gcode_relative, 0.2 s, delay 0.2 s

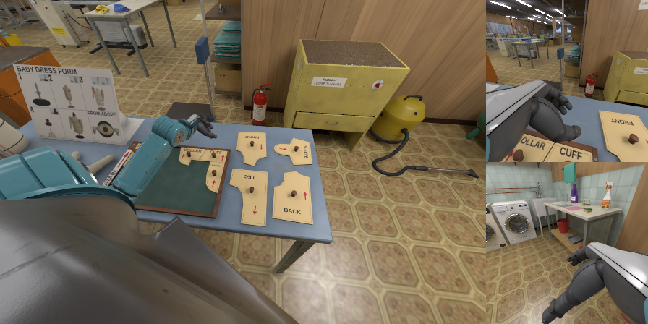R 294 -311 89, 64 -18 -75, -33 -94 -6, 96, tips 15 -12 123, 21 106 124, 4 106 125. L 476 472 102, 59 -30 -75, -46 -89 -1, 36, tips 15 -21 125, 22 -72 126, 4 -72 125. Base. Head 38 50. Camera 126 47 565, 50 39 -77, 61 -79 0

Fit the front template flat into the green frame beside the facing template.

T2 G91 G1 X23.2 Y-24.3 Z-2.0 A-0.1 B0.0 C-11.9 S36.1
